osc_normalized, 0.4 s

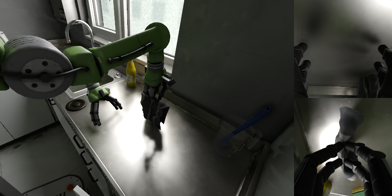R 653 -30 171, 16 11 -98, -95 -27 -19, 0, tips 18 -6 147, 18 11 147, -18 9 148, -18 -8 148. L 463 94 30, 24 -44 -87, 88 48 0, 126, tips 18 72 147, 18 -72 146, -18 -72 146, -18 72 146. Camera 380 -439 513, 40 71 -59, 89 -46 5

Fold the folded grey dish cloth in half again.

[-0.147, -0.040, -0.062, -0.003, -0.057, 0.000, 1.00, 0.000, 0.000, 0.000, 0.000, 0.000, 0.000, 0.000, 0.000, 0.000, 0.000, 0.000, 0.000, -0.002, -0.001, 0.001, 0.000, 0.000, 0.000, -1.00, 0.000, 0.000, 0.000, 0.000, 0.000, 0.000, 0.000, 0.000, 0.000, 0.000, 0.000, 0.000]
